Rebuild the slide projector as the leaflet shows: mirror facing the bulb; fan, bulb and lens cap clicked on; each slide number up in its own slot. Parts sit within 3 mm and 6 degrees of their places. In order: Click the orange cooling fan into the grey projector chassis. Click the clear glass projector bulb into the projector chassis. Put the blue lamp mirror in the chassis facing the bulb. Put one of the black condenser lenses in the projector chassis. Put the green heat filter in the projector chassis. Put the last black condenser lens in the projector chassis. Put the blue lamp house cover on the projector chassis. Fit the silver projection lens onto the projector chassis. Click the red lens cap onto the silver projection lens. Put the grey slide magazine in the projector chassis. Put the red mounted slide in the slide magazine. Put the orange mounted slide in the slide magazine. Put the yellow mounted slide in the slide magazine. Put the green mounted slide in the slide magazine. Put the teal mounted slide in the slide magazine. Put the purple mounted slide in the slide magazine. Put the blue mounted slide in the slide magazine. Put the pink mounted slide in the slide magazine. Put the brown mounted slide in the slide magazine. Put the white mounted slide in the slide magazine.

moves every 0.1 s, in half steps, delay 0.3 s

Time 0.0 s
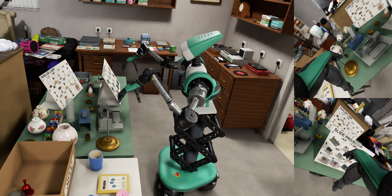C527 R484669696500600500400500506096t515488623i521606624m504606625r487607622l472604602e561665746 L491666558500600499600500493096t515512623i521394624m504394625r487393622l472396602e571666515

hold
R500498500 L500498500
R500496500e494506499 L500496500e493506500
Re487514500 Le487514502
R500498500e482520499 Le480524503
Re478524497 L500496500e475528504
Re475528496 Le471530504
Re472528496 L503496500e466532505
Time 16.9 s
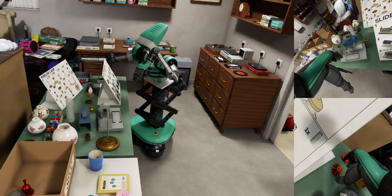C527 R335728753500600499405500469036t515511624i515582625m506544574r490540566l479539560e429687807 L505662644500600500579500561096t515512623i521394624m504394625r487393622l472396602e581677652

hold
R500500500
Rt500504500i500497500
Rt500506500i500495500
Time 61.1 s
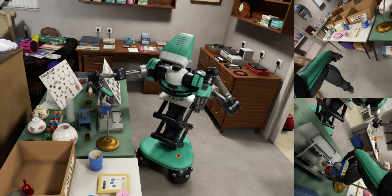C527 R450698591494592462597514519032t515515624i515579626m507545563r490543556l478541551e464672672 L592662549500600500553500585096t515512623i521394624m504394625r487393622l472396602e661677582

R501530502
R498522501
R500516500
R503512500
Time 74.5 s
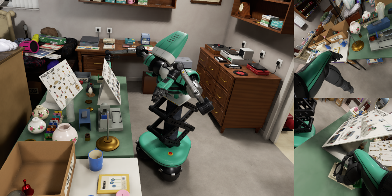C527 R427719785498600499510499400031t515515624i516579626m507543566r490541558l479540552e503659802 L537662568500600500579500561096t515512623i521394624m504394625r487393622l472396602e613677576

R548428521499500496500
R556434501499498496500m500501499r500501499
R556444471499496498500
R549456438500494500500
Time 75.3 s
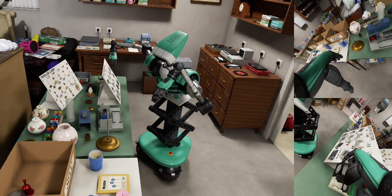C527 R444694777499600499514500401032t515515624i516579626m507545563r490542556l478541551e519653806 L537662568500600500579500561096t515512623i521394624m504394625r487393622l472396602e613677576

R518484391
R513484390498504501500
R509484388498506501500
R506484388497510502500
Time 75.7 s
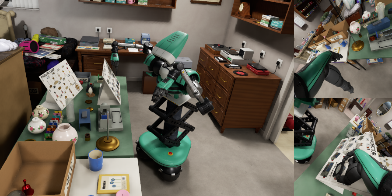C527 R449690755499600499516499401032t515515624i516579626m507545563r490542556l478541551e519652805 L537662568500600500579500561096t515512623i521394624m504394625r487393622l472396602e613677576

R503482388496516501500
R499480388496522501500
R497480390497524500500
R497480390496528501500
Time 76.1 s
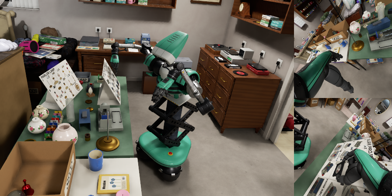C527 R451686731499600498508499400032t515515624i516579626m507545563r490542556l478541551e512652804 L537662568500600500579500561096t515512623i521394624m504394625r487393622l472396602e613677576

R499480388497534502500
R503480388497536502500
R507484387494536502500
R513490388492536503500
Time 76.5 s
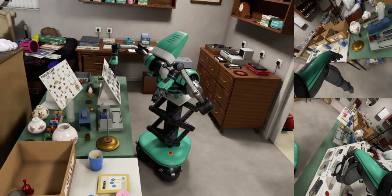C527 R451682708498600498488498401032t515515624i516579626m507545563r490542556l478541551e500653799 L537662568500600500579500561096t515512623i521394624m504394625r487393622l472396602e613677576

R517494390492538503500t502516498i500485498r500501499
R518498391491538504500
R518502391492538506500
R512508393494540505500
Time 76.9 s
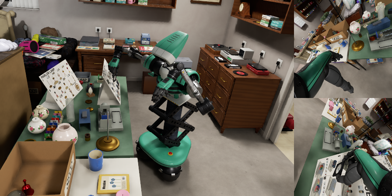C527 R454680685497600495463495407032t515515624i516579626m507545563r490542556l478541551e479667786 L537662568500600500579500561096t515512623i521394624m504394625r487393622l472396602e613677576

R509512396494540505500
R500516397495538504500
R493518400497538502500e473508380
R485520401498538504500
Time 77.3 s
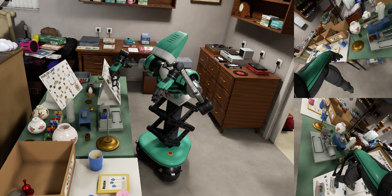C527 R456681666494600492442490419032t516515625i514579626m507545563r490543556l478541551e466679765 L537662568500600500579500561096t515512623i521394624m504394625r487393622l472396602e613677576

R483522400498538504500
R481524399498538504500
R480526397498538504500t500515498
R479528396498538504500
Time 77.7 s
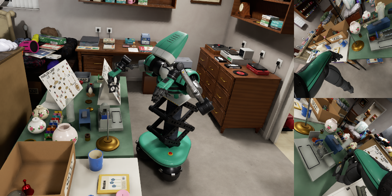C527 R453685643490599493420488441032t516515625i514579626m507545563r490543556l478541551e459682734 L537662568500600500579500561096t515512623i521394624m504394625r487393622l472396602e613677576

R480530397497536502500
R484530402497532502500
R489530413498528504500e537484412
R493522435498522504500
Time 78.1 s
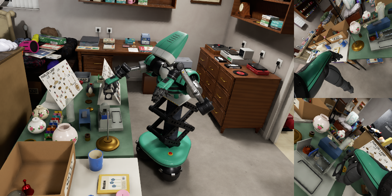C527 R449691621488599495407487465032t516515625i514579626m507545563r490543556l478541551e464681710 L537662568500600500579500561096t515512623i521394624m504394625r487393622l472396602e613677576

R495514456498514504500
R497508480
R501504494498502501500t499515498i502484498
hold
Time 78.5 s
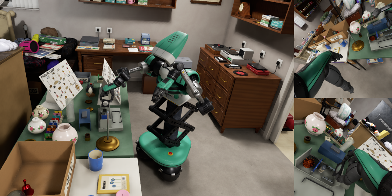C527 R447695608486599496403486480032t516515625i514579626m507545563r490543556l478541551e469679697 L537663567500600500579500561096t515512623i521394624m504394625r487393622l472396602e613677576

hold
hold
R500498500
hold
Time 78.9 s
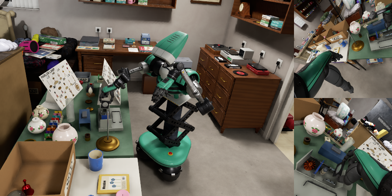C527 R447696606485599496403485482032t514515624i515579626m507545563r490543556l478541551e471679695 L537662568500600500579500561096t515512623i521394624m504394625r487393622l472396602e613677576

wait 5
R504506495
R506512491502500499500
R504524492
R500532497
R498536501
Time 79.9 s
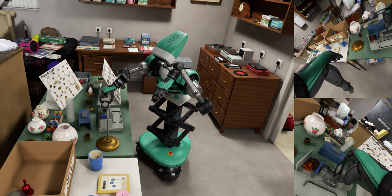C527 R447697605486599496403485482032t514515624i515579626m507545563r490543556l478541551e472679694 L537662568500600500579500561096t515512623i521394624m504394625r487393622l472396602e613677576

R500534503
R501530502
R500522500
R500516500
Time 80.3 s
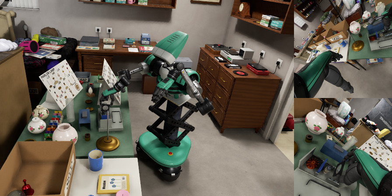C527 R447704605486599496403486482032t514515624i515579626m507545563r490543556l478541551e472683694 L537662568500600500579500561096t515512623i521394624m504394625r487393622l472396602e613677576

R501514502
R504508502
R506504501
R503504500499500496500
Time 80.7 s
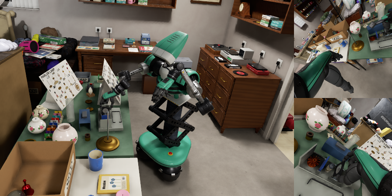C527 R447709605486599496403486482032t514515624i515579626m507545563r490543556l478541551e472685695 L537662568500600500579500561096t515512623i521394624m504394625r487393622l472396602e613677576

R499508498501500492500
R494516499503500488500
R492520499504500485500t502515498
R493522500502500486500
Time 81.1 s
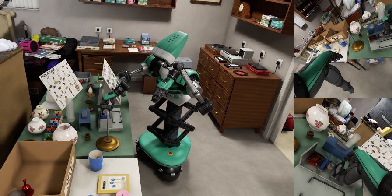C527 R448710605487599496403486482032t514515624i515579626m507545563r490543556l478541551e472685695 L537662568500600500579500561096t515512623i521394624m504394625r487393622l472396602e613677576

R494520499501500492500
R497514500501500494500
R500508500
hold
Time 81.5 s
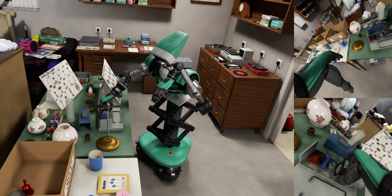C527 R446714605496600498402496482032t515516625i515579626m507545563r490543556l478541551e473686694 L537662567500600500579500561096t515512623i521394624m504394625r487393622l472396602e613677576

hold
hold
R500500500t501507499i501492499
Rt499500500i500499500
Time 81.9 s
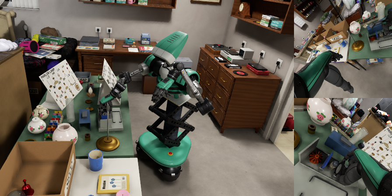C527 R446716604499600499402499482032t515516625i515579626m507545563r490543556l478541551e473687694 L537662568500600500579500561096t515512623i521394624m504394625r487393622l472396602e613677576

Rt500499500i500501500
Rt500499500i500502500
Rt500498500i500502500
Rt500497500i500502500
Rt500496500i500503500
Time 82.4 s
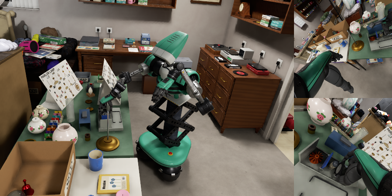C527 R446716604499600499402499482035t514514624i515582626m507545563r490543556l478541551e473687694 L537662568500600500579500561096t515512623i521394624m504394625r487393622l472396602e613677576

Ri500502500m500499505r500499502l501498502
Rm500498507r500498506l500498505
Rm500498508r500499504l500498505
R500488500i500499500m500500506r500499507
R500468500e496480498
